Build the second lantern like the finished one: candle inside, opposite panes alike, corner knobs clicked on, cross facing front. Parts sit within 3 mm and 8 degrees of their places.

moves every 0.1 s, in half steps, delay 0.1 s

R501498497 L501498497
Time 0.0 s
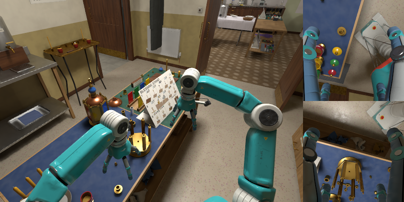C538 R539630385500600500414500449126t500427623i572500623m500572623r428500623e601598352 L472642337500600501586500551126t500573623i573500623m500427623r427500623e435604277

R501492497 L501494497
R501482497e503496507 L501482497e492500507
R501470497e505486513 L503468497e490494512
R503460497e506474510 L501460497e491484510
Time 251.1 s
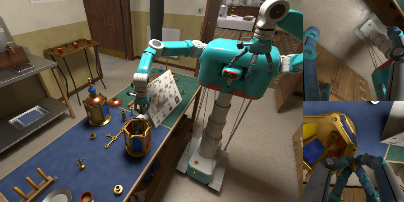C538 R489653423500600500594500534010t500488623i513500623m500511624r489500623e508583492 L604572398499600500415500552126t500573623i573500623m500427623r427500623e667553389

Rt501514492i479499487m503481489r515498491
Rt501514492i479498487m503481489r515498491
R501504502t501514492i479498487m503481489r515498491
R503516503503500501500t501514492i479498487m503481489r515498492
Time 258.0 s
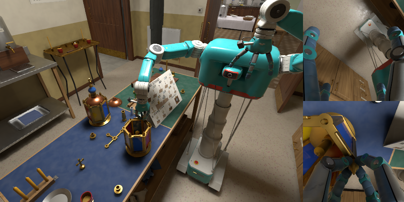C538 R489665424499600501594501534009t500488623i512500623m500510623r490500622e508590490 L604572399499600500415499552126t500573623i573500623m500427623r427500623e667553389

R503500501
R503496501
R503494501
hold
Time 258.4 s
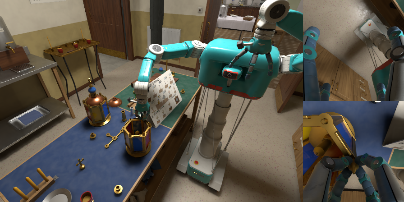C538 R489665424499600502594500534009t500488623i512500623m500510623r490500622e508589490 L604572398499600500415500552126t500573623i573500623m500427623r427500623e667553389

R503494501
hold
hold
R503492501
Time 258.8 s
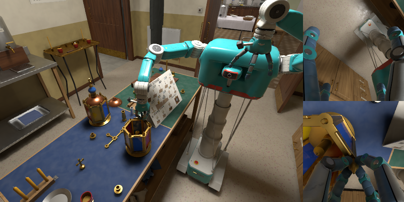C538 R489665424499600502594500534009t500488623i512500623m500510623r490500622e508589490 L604572398499600500415500552126t500573623i573500623m500427623r427500623e667553389

R503490501
hold
hold
R503492501t500514492i480500488m500480488r518500489
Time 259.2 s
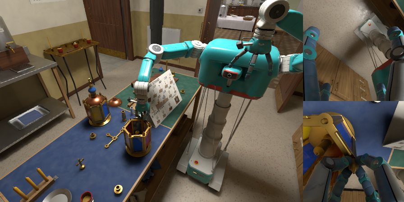C538 R489665424500600502594500534009t500488623i512500623m500510623r490500622e508589490 L603572398499600500415500552126t500573623i573500623m500427623r427500623e667553389

Rt500505498i493500497m500493497r506500497
Rt500499500i501500500m500501500r499500500
R503494501t500498500i502500500m500502500r498500500
Rt500497499i503500499m500503499r497500499
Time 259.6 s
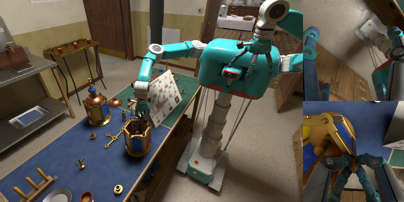C538 R489664424499600501594500534013t500486624i515500624m500512624r488500623e508589490 L604572398499600500415500552126t500573623i573500623m500427623r427500623e667553389

R501494502t500496499i503500499m500504499r496500499
R501484504t500492499i507500499m500509499r491500500
R501472504t500494500m500508500r491500501
R500456504i504500500r494500501
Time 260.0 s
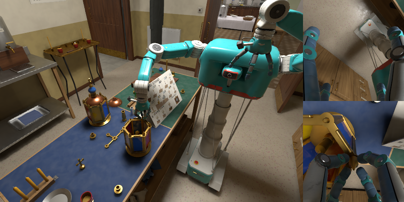C538 R489661424499600501594500534027t500479623i520500623m500519623r481500622e508587491 L604572398499600500415500552126t500573623i573500623m500427623r427500623e667553389

R493446509
R469452531501502504500
R446466555502502506500
R433478571503502507500
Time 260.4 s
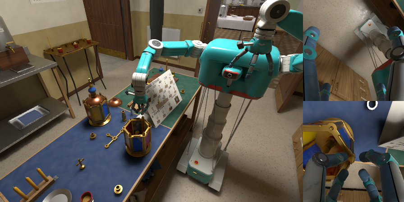C538 R483652430497600502594502533030t500478623i521500623m500521623r479500623e506583496 L604572398499600500415499552126t500573623i573500623m500427623r427500623e667553389

R430486574501502508500
R435490576501502508500
R439490581501502508500
R448490588501502508500e492484563
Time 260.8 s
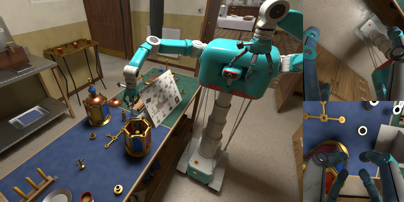C538 R467650446491600503594508532030t500478623i521500623m500522623r479500623e503581509 L604572398499600500415499552126t500573623i573500623m500427623r427500623e667553389

R459490593504502509500
R471490597504502509500
R480490600501502508500
R490490602501502508500
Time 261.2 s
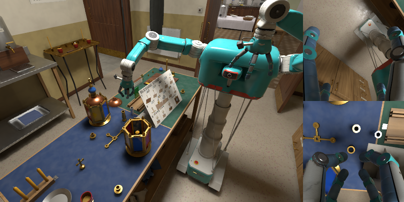C538 R460649464485599505594513531030t500478623i521500623m500522623r479500623e502578521 L604572398499600500415500552126t500573623i573500623m500427623r427500623e667553389

R501490603501502508500
R512492603501502508500
R517494601501502508500
R519504593503502507500
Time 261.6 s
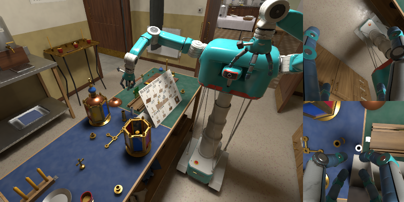C538 R460647489478597505593520530030t500478623i521500623m500522623r479500623e507574546 L604572398499600500415500552126t500573623i573500623m500427623r427500623e667553389

R516512582502500506500
R511520556501500504500
R507524529
R504516509
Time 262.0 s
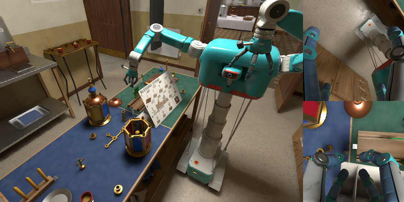C538 R463651501475597506593522530030t500478623i521500623m500522623r479500623e511573556 L604572398499600500415500552126t500573623i573500623m500427623r427500623e667553389

hold
hold
hold
B498500500
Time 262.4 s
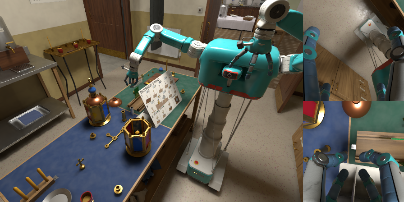C538 R463652501475597507593522530030t500478623i521500623m500522623r479500623e511573556 L604572398499600500415500552126t500573623i573500623m500427623r427500623e667553389

B491500500
B482500500
B473500503
B464499507
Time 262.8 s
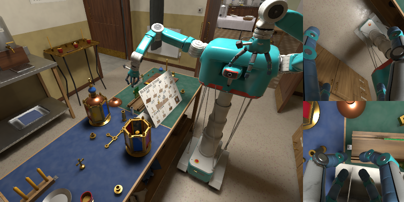C538 R466653507475597507593522529030t500478623i521500623m500522623r479500623e514573560 L605572403499600500415500553126t500573623i573500623m500427623r427500623e668553392

B456499508
B448498508
B442498508
B437498507
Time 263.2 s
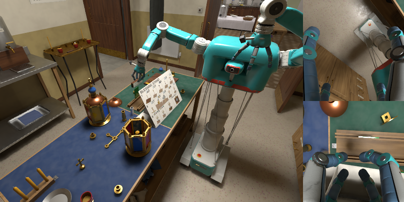C538 R478652526475597507593522529030t500478623i521500623m500522623r479500623e527573581 L619572423499600500415500553126t500573623i573500623m500427623r427500623e682553413

B434498506
B431498505
B431498504
B432498504
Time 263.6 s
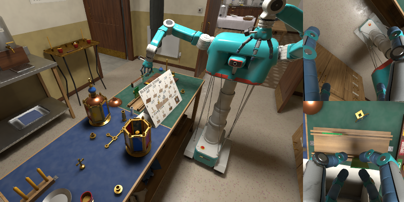C538 R493652550475597506593522530030t500478623i521500623m500522623r479500623e542573605 L635572448499600500414499552126t500573623i573500623m500427623r427500623e699553439

B434498503
B438499501
B443499500
B449499500
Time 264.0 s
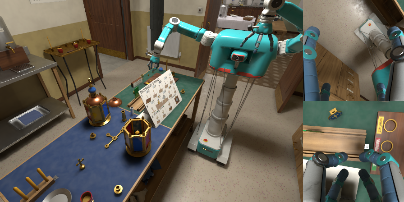C538 R508652572475597506593522531030t500478623i521500623m500522623r479500623e555573627 L650572471499600499414500551126t500573623i573500623m500427623r427500623e713553462

B457499500
B465499500
B474499500
B483499499
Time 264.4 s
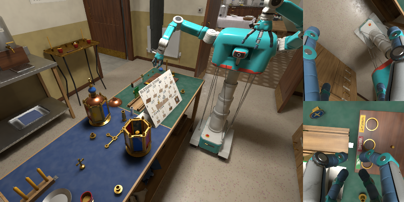C538 R515652585475597506592522531030t500478623i521500623m500522623r479500623e563573640 L658572485499600499414500551126t500573623i573500623m500427623r427500623e722553476

hold
hold
hold
hold
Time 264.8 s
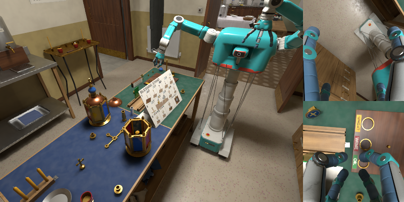C538 R516652586475597506592522531030t500478623i521500623m500522623r479500623e564573642 L659572485499600500414500551126t500573623i573500623m500427623r427500623e723553477

hold
hold
hold
hold
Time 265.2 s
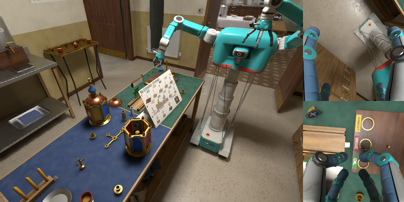C538 R516652586475597506592522531030t500478623i521500623m500522623r479500623e564573642 L659572486499600500414500551126t500573623i573500623m500427623r427500623e722553477

hold
hold
R496504519 B500500500
R490512534
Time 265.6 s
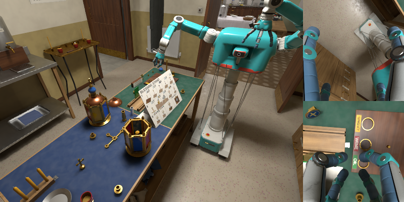C538 R516653588475597506592522531030t500478623i521500623m500522623r479500623e564573642 L659572486499600500414500551126t500573623i573500623m500427623r427500623e722553477

R482524558
R477532575
R473534585
R471538591
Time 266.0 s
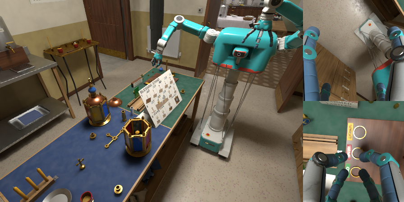C538 R511660603475597506593522531030t500478623i521500623m500522623r479500623e567573647 L659572486499600500414500551126t500573623i573500623m500427623r427500623e722553477

R469538591
R471538592
R471538592
R471540591
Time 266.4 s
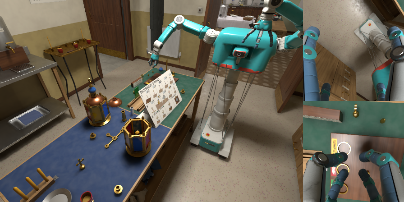C538 R504669622475597506593522531030t500478623i521500623m500522623r479500623e568574649 L659572486499600500414499551126t500573623i573500623m500427623r427500623e722553477

R472546588
R474552583
R474558578
R476566571498500501500
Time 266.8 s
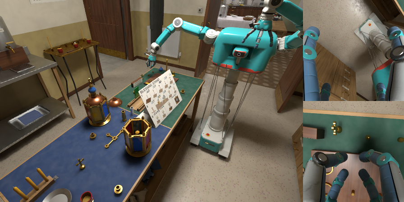C538 R497680640475597506593522531030t500478623i521500623m500522623r479500623e564579645 L659572486499600500414499551126t500573623i573500623m500427623r427500623e722553477

R481572557
R485572540
R491558521
R497540510
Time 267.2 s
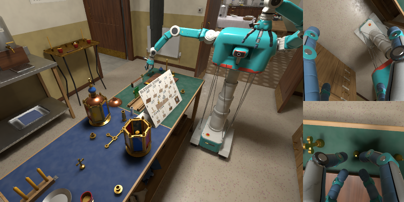C538 R494694649475597506593522530030t500478623i521500623m500522623r479500623e560591641 L659572486499600500414500551126t500573623i573500623m500427623r427500623e722553477

R501520502
hold
hold
hold
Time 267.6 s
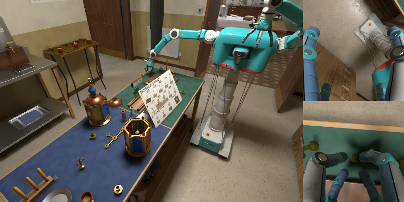C538 R493698650475597506593523530030t500478623i521500623m500522623r479500623e559597640 L659572486499600500414500551126t500573623i573500623m500427623r427500623e722553477

hold
hold
R500496500
hold
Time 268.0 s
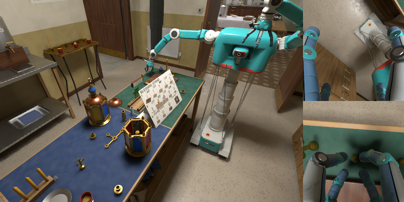C538 R493698650475597506593523530030t500478623i521500623m500522623r479500623e559596640 L659572486499600500414500551126t500573623i573500623m500427623r427500623e722553477

hold
hold
R502514499
R503530497
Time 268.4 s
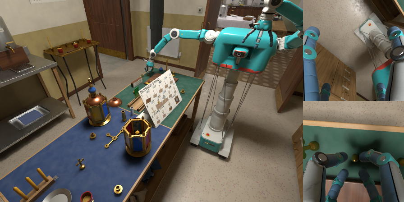C538 R493699650475597506593523530030t500478623i521500623m500522623r479500623e559597639 L659572486499600500414500551126t500573623i573500623m500427623r427500623e722553477

R501538497
R500536500
R503528501
R503520501
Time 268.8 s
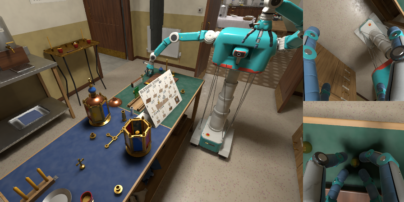C538 R494707649475597506593522530030t500478623i521500623m500522623r479500623e559605638 L659572486499600500414500551126t500573623i573500623m500427623r427500623e722553477

hold
R500502500
hold
hold
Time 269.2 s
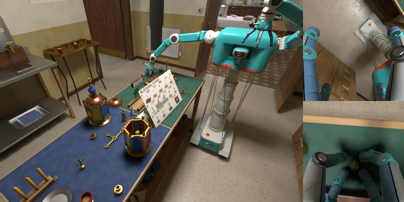C538 R494709649475597506593523530030t500478623i521500623m500522623r479500623e559607637 L659572486499600500414500551126t500573623i573500623m500427623r427500623e722553477

R501498502t500504500i497500500m500496500r503500500
R501500502502498499500i496500500m500495500r504500500
Rt500504500i496500500m500495500r504500500
R502500499500500500500t500504500i496500500m500495500r504500500
Rt500504500i496500500m500495500r504500500
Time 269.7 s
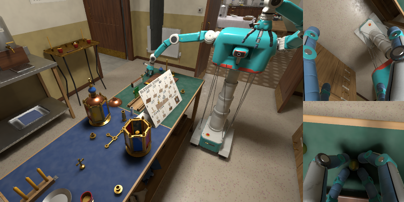C538 R494709650475597506592522531022t500482623i518500623m500517623r482500623e559607637 L659572486499600500414500551126t500573623i573500623m500427623r427500623e722553477

Rt500504500i496500500m500495500r504500500
Rt500504500i495500500m500495500r505500500
Ri495500500m500499500r505500500
Rt500499500i500500499r505500500
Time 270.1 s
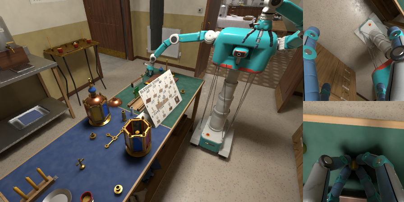C538 R494709650475597506592522531014t500486623i515500624m500513624r487500623e559607637 L659572486499600500414500551126t500573623i573500623m500427623r427500623e722553477

Rt500502499i498500499m500497499r501500499
R501498502t500509496i488500494m500487494r510500494
R501496502t500515492i479500488m500479488r518500488
R501486502i480500489r517500490
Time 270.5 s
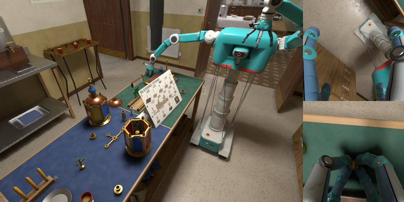C538 R494709650475597506592522531012t500487623i513500623m500512623r489500623e559607637 L659572486499600500414500551126t500573623i573500623m500427623r427500623e722553477

R500474500i482500490m500481489
R500458500t500512493r517500490
R502446499
R505426490500498500500
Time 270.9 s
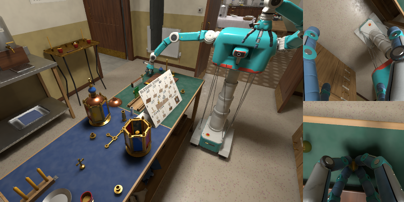C538 R494703649475597506592522531011t500487623i513500623m500511623r489500622e559599639 L659572486499600500414500551126t500573623i573500623m500427623r427500623e722553477

R508412477499494498500
R513410461499490498500
R518416446499488498500
R519426433500486500500
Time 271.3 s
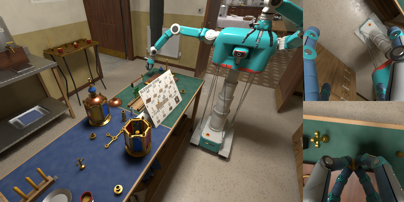C538 R496685643475597504591522536011t500487623i513500623m500511623r489500622e563582644 L659572486499600500414500551126t500573623i573500623m500427623r427500623e722553477

R520434424502482499500
R522444417502480499500
R522450412500480500500
R524456412500480500500
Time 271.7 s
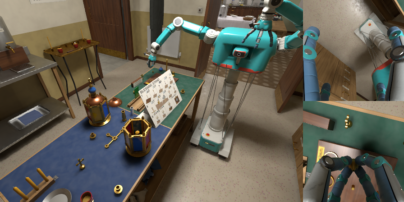C538 R500672625475597502585521548011t500487623i513500623m500511623r489500622e567575648 L659572486499600500414500551126t500573623i573500623m500427623r427500623e722553477

R525460409499478498500
R524460407499478498500
R524460405500478500500
R524460407501478502500
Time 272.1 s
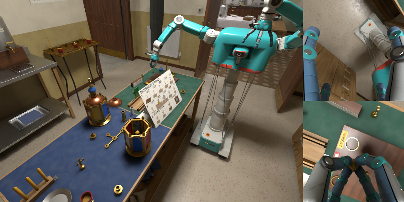C538 R506663605475597497576521561011t500487623i513500623m500511623r489500622e566574647 L659572486499600500414500551126t500573623i573500623m500427623r427500623e722553477

R524460407500480500500
R523464414500482500500
R521466421498482501500
R516474440498486501500e491494476
